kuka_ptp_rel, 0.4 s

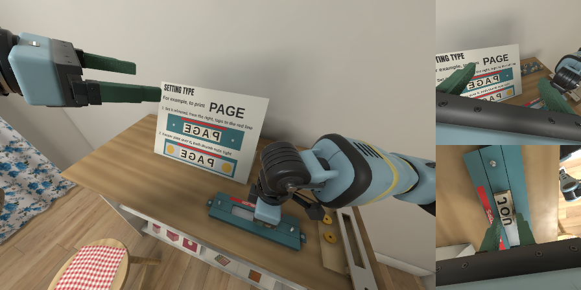R joints 110 35 -84 126 -97 96 -160, 391 -113 865, 2 -1 -100, -94 34 -2, 27. L joints 95 42 -18 132 -103 79 18, 468 141 1196, 63 -71 -31, -77 -63 -11, 110. Torso joints 365. Base. Camera 213 2 1274, 75 2 -66, 2 -100 0

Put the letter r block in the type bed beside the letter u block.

R: PTP_REL {A1 3.15, A2 5.26, A3 4.29, A4 -5.30, A5 5.41, A6 2.86, A7 3.25}
L: PTP_REL {A1 0.05, A2 -0.06, A3 -0.09, A4 -0.04, A5 -0.06, A6 0.01, A7 0.01}
